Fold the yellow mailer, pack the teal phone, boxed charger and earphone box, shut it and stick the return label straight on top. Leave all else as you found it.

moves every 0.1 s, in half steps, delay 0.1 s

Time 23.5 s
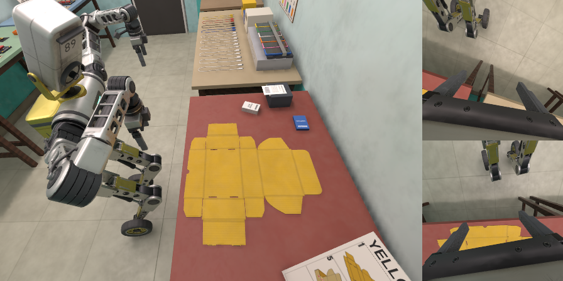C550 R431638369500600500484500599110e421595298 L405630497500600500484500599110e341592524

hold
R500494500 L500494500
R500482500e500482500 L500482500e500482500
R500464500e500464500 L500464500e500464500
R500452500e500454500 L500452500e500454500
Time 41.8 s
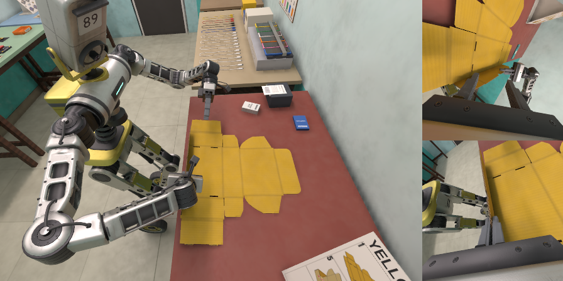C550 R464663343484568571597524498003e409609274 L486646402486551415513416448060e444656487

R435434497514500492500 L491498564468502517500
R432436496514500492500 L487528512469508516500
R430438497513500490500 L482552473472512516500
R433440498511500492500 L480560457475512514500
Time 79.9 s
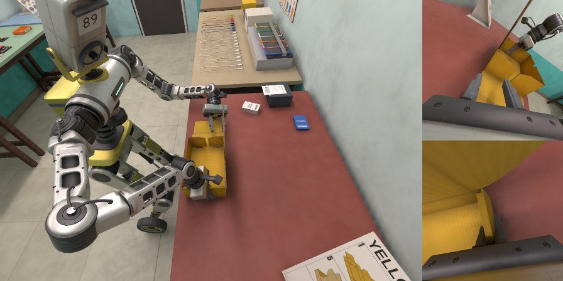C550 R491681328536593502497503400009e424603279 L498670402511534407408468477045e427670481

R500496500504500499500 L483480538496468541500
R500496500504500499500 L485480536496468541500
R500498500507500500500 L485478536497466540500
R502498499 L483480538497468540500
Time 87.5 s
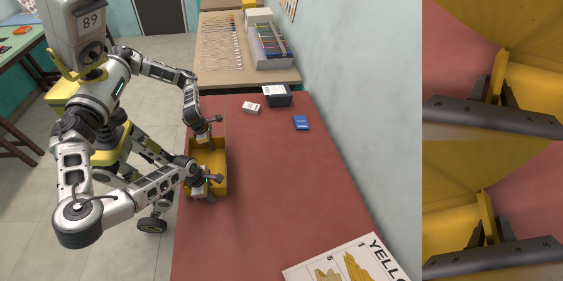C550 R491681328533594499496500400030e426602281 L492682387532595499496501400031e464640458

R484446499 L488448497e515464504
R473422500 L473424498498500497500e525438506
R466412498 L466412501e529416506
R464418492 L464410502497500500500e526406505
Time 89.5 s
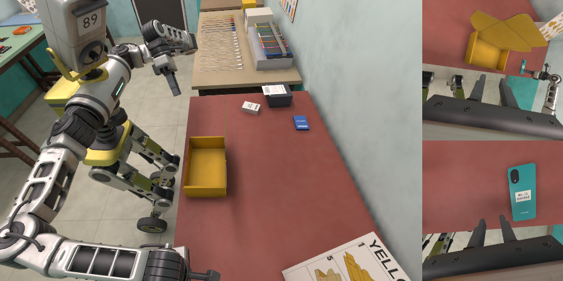C550 R474665258505600501513500401030e401604273 L463612394528579446499444417031e467607482

R494506442498496507500
R497502480
hold
hold
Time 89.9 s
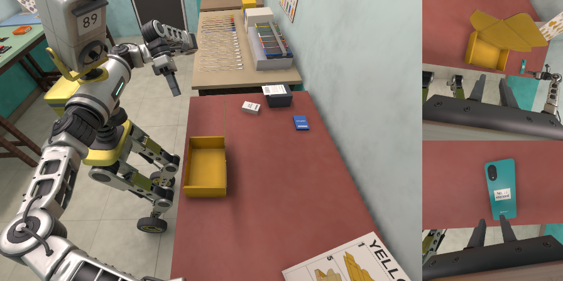C550 R472666245500600501516501401030e407602274 L463612394528579446499444417031e467606482

hold
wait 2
L498498501
hold
hold
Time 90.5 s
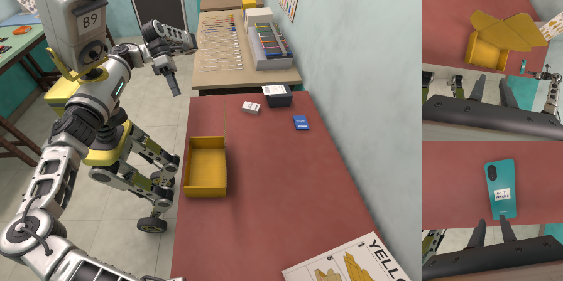C550 R472666245500600500516500401030e407602274 L463612394528579446499444417031e467606482

hold
B504500498
B516500493
R503502500 L502502499498500501500 B532500486
B544499480
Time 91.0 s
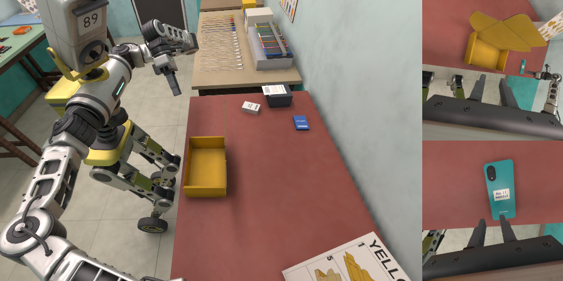C550 R474666243501600500514500401030e410602273 L467612393528579445498444417031e475606480

B546499479
B538499483
B523500490
hold
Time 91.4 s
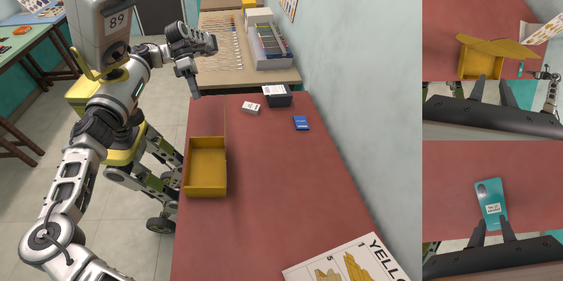C550 R483667238500600500509500400030e419602270 L483612387524579444494443418031e493607475

hold
hold
hold
hold
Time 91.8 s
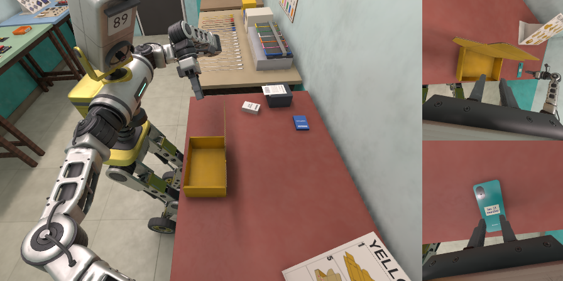C550 R483666237500600500509500400030e420602270 L484612386524579443494443418031e495607474

hold
R500514500500500500540
R500530500500500500540
R500536500500500500540
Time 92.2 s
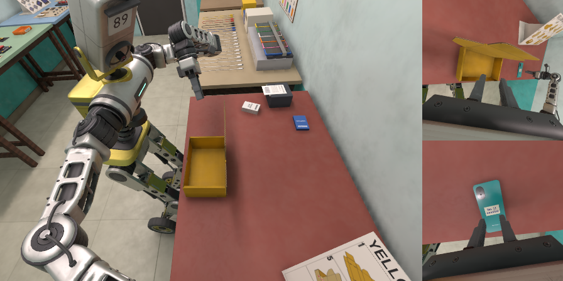C550 R483667237500600500509500400035e420602270 L485612386524579443494443418031e495607474

R502534499500500500540
R502536499500500500533
R503538500
R501544502
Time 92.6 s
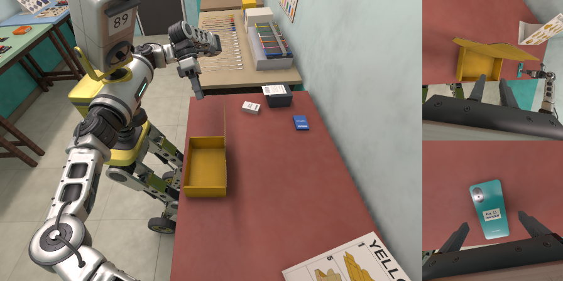C550 R483675237500600500509500400108e422604270 L485612386524579443494443418031e495607474

R500548500
R499532498
hold
R498500501
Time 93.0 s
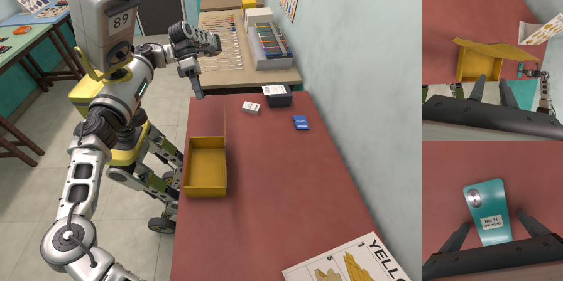C550 R484684237500600500509500400108e424606271 L485612386524579443494443418031e495607474

hold
R500500500
R500500500500500500460
R501500502500500500460
